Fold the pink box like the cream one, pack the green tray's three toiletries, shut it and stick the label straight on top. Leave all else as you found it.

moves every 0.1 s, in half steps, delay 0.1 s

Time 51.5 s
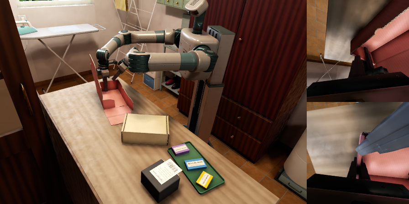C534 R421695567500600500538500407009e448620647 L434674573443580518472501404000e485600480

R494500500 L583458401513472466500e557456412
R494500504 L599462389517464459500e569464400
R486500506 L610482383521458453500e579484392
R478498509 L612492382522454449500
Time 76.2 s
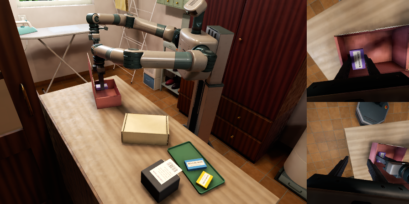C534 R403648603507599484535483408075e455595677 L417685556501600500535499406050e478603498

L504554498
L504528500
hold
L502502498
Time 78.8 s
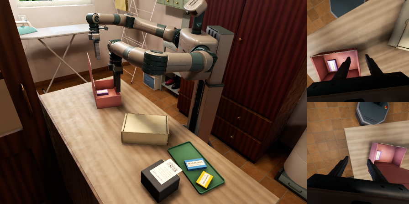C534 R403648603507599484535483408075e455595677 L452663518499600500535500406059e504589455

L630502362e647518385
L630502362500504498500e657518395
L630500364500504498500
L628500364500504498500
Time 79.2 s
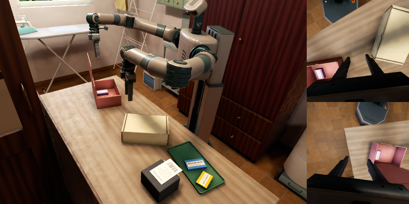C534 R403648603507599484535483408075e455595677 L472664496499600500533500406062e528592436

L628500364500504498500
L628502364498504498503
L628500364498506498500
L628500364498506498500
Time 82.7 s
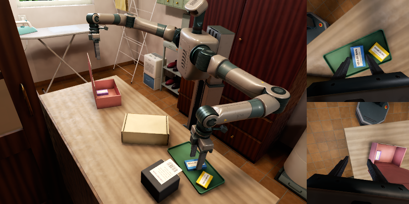C534 R403648603507599485535483408075e455594676 L556691406501600501520500402064e636616435

hold
hold
L502498502498500500497
L502498502498500500496
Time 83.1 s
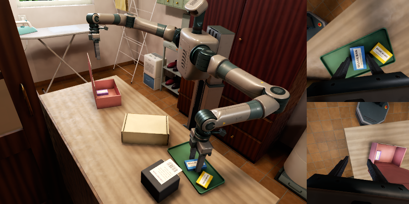C534 R403648603507599485535483408075e455594677 L556694406500600500520500402063e636616435

L502498502500500500497
hold
L500498502500500500497
hold
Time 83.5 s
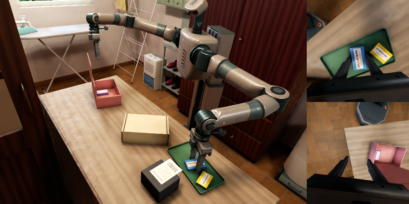C534 R403648603507599485535483408075e455594677 L556694406500600500520500402055e636616435

L500498502500500500497
hold
L502498502500500500497
hold
hold
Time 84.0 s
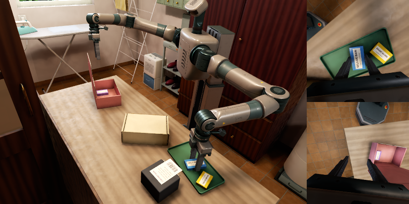C534 R403648603507599485535483408075e455594676 L556694406500600500520500402051e635616435

hold
L502468502e500508500
L502436502
L500384502
L496352508500498500500
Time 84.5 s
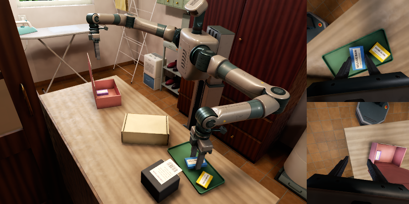C534 R403648603507599485535483408075e455595676 L556689406500600500520500402051e636617435

L471348531e471494483
L442370562500496500500
L409414593500496500500
L386454616500494500500
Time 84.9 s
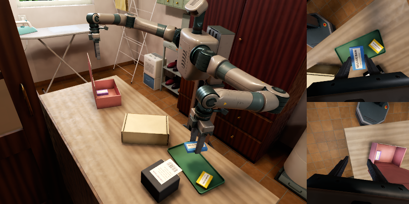C534 R403648603507599485535483408075e455595676 L551667411500600500522500402051e633616433

L372482628500494500500
L368494634500494500500
L368496636502494500500
L368498636502494500500
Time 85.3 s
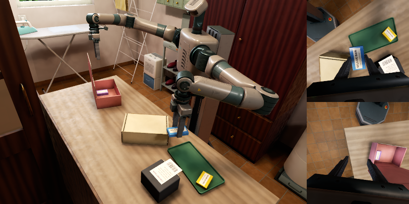C534 R403648603507599485535483408075e455595676 L531664430500600499525499403051e617612426

L366498636502494500500
L366498636502494502500
L366498636500494502500e310482494
L368498636500494502500
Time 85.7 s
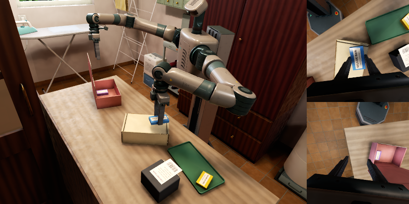C534 R403648603507599485535483408075e455595676 L509664451501600500528499404051e590610420

L368496636500494502500
L368496634500494502500
L368498634502494502500
L366498634502494502500e312484564
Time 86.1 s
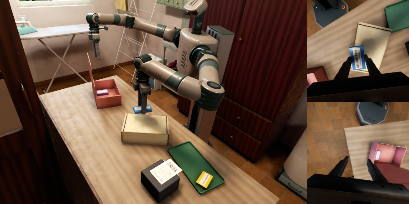C534 R403648603507599485535483408075e455595677 L488664472500600499532499405051e560607422

L366498636502494502500
L366496636500494502500
L368498634
L368498634
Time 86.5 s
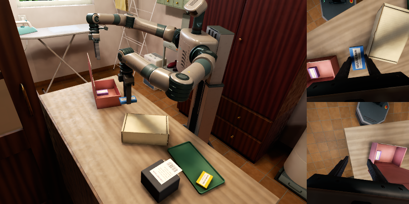C534 R403648603507599485535483408075e455595677 L466664493501600500535500406051e530605432

L368498632
L368498634e362496628
L368500632e372496636
L374506626e386494640
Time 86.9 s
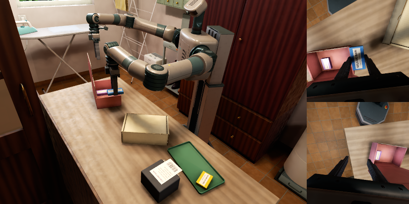C534 R403648603507599485535483408075e455595677 L445664514501600500535499406051e506604450

L401522599e413510615
L434538564e446524576
L469534529e473520539
L488522506e490514514
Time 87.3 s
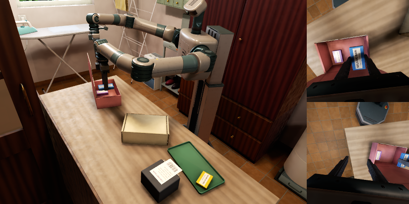C534 R403648603507599484535483408075e455595677 L429668529501600499535499406051e491604469

Le496510504
hold
hold
hold
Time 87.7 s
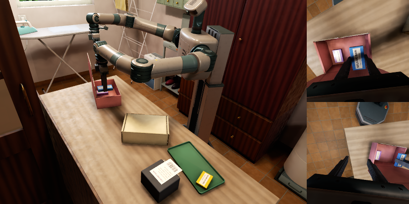C534 R403648603507599484536483408075e455594677 L428670530500600500535500406051e490606471

hold
L496518496
L490542494
L490570494
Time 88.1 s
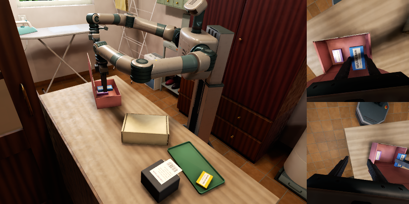C534 R403648603507599484535483408075e455594677 L428671529500600500535500406051e490606470

L492588496
L498598498
L502598500
L504580500e498542506
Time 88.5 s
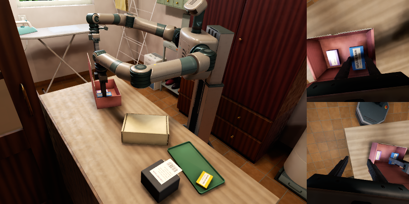C534 R403648603507599484535483408075e455594677 L426685529500600500535500406051e489614471

L502556500
L502530500
hold
hold
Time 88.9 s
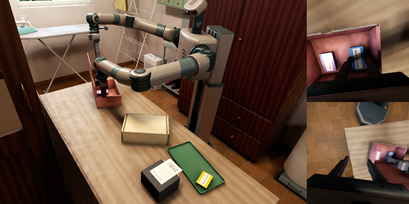C534 R403648603507599484535483408075e455594677 L426694529500600500535500406051e489619471

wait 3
L502498498
L504498496
hold
hold
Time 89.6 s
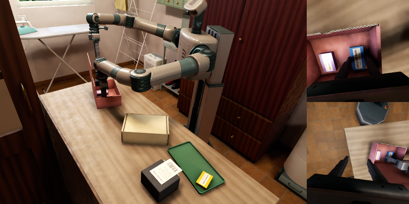C534 R403648603507599484535483408075e455594677 L426695529500600500535500406051e489620471

hold
hold
L502500500500500500509
hold
hold
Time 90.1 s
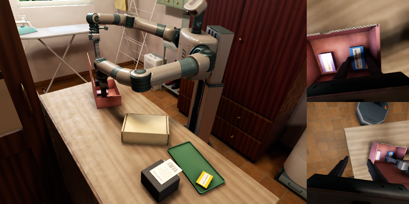C534 R403648603507599484535483408075e455594677 L427695528500600500535500406060e489620471

L502498500
L502482500
L502456500
L502416500
L502374500
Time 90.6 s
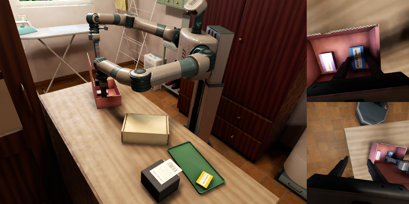C534 R403648603507599484535483408075e455594677 L427693528500600500535500406060e489619471

L516354488
L537354465e523424465
L568386434e550438430
L595428405
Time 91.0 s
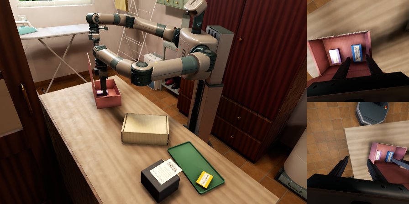C534 R403648603507599484535483408075e455594677 L428673527500600500535500406060e491609469

L614468384
L624488376
L628498372500498498500
L630500374500496498500
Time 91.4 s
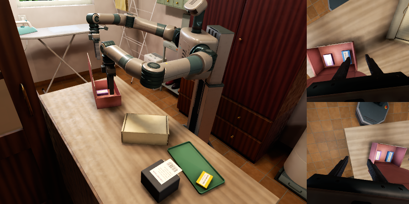C534 R403648603507599484535483408075e455594677 L444664511499600500535500406060e505604451

L630502374500494498500e643506396
L630500374500490498500
L630500372500488498500
L630500374500486498500
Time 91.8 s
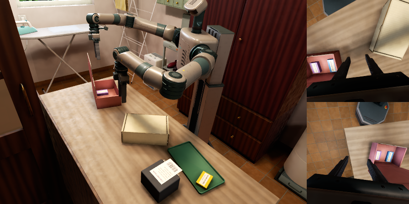C534 R403648603507599484535483408075e455594677 L464664491499600500538500407060e527605434

L630500374500484498500
L628500374500482498500
L628500374500482498500
L628500376500480498500
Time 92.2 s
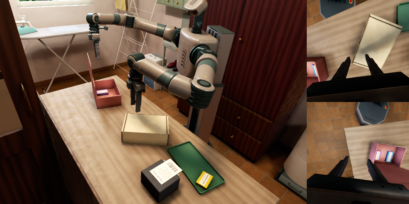C534 R403648603507599484535483408075e455594677 L484664471499600500545501411060e554607423

L628498376500480498503
L628498376498480498500
L628496376498480498500
L628498376498480498500
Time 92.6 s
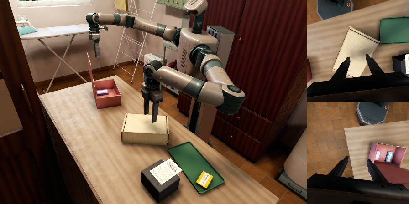C534 R403648603507599484535483408075e455594677 L504664451499600501555501416063e583609420

L628498376500478498500
Re498500494 L628498376500478500500e637512530
L628498376498480500500e625512536
L626498376498480500500e613516539
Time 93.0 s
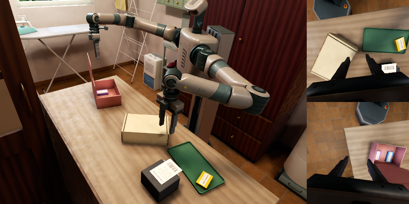C534 R403648603507599484535483408075e455594677 L524664431500600501564501423063e608610423

L626498376498480498500e599510537
L626498376498480498500e587510537
L628500378498482498500e575508536
L626504378498484500500e563508532
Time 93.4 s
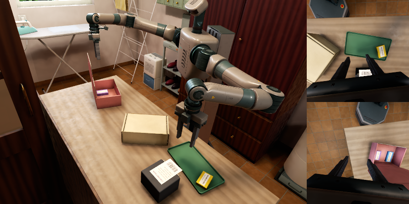C534 R403648603507599484535483408075e455594677 L544664411500600501572501431063e626612430

L613530390498484500500e549506527
L589574413498486500500e539508523
L558604442498486498500e524510515
L531606471
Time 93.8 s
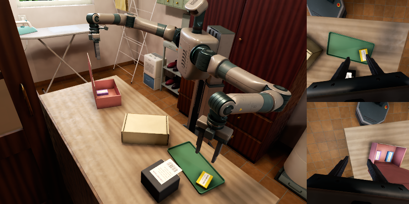C534 R403648603507599484535483408075e455594677 L562668393499600501578501437063e636614435

L512582490498494498500
hold
L502518502498498500500
hold
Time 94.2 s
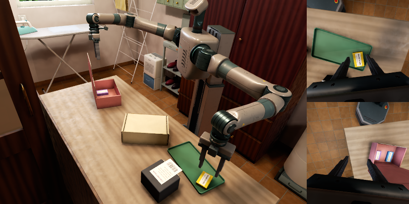C534 R403648603507599485535483408075e455594677 L566683389500600501581500441063e637615436

hold
hold
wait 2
L500496504
L500496506
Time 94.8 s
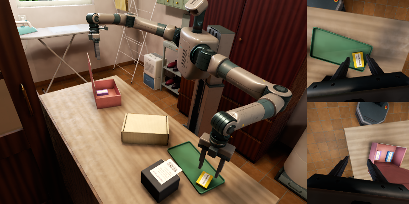C534 R403648603507599485535483408075e455594677 L566684389500600500581500441063e638615436

hold
hold
hold
L502524502
L502550504
